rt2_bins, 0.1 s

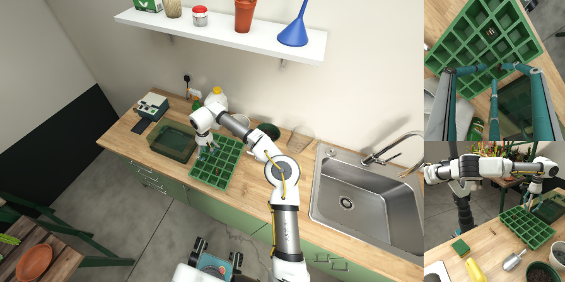R 557 202 1018, 6 -5 -100, -25 97 -6, 41, tips 0 -27 200, 24 13 200, -23 14 200. Base. Camera 108 22 1822, 55 19 -82, 32 -95 0

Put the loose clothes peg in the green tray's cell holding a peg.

0 123 118 128 122 122 139 193 128 128 128 128 128 128 128 128 128 128 128 128
